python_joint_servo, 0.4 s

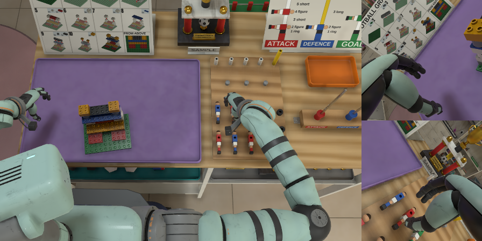R joints 5 80 -8 113 86 -57 25, 435 -399 924, 0 0 -100, 95 30 0, 39, tips 13 13 104, 20 65 105, 5 65 105. L joints 25 50 -22 130 69 -103 74, 430 208 937, 0 -4 -100, -98 19 -1, 60, tips 13 -3 105, 20 -75 106, 6 -75 105. Torso joints 272. Base. Camera 20 -237 1949, 35 0 -94, 1 -100 0
right.servo_j([0.080, 1.393, -0.145, 1.964, 1.501, -0.992, 0.440])
right.gripper.move(0.039)
right.move_thumb(0.013, 0.013, 0.104)
right.move_index(0.020, 0.065, 0.105)
right.move_middle(0.005, 0.065, 0.105)
left.servo_j([0.438, 0.867, -0.377, 2.277, 1.204, -1.789, 1.284])
left.gripper.move(0.060)
left.move_thumb(0.013, -0.003, 0.105)
left.move_index(0.020, -0.075, 0.106)
left.move_middle(0.006, -0.075, 0.105)
torso.move(0.272)
base.move(0.000, 0.000, 0.000)

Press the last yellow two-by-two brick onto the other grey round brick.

right.servo_j([0.082, 1.393, -0.146, 1.963, 1.502, -0.994, 0.441])
right.gripper.move(0.040)
right.move_thumb(0.013, 0.012, 0.104)
right.move_index(0.020, 0.066, 0.105)
left.servo_j([0.327, 0.948, -0.277, 2.221, 1.232, -1.598, 0.977])
left.gripper.move(0.059)
left.move_index(0.020, -0.076, 0.106)
left.move_middle(0.006, -0.076, 0.105)
